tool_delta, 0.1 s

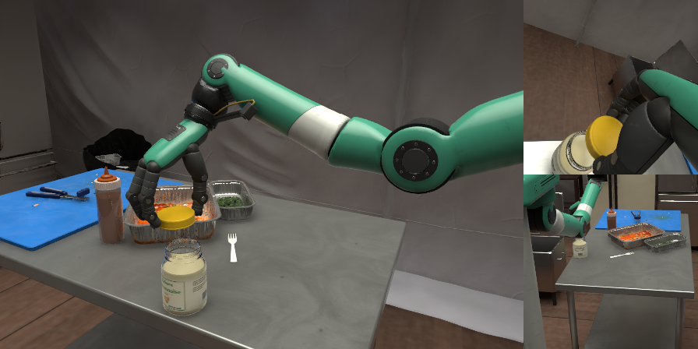R -155 258 635, 2 100 2, -81 2 -58, 63, tips 22 13 153, 30 97 154, 5 95 154. Camera 450, 1 28 96, 100 -2 0

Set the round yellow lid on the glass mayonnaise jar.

R509496523505500498485t501525497i500484498m500491498
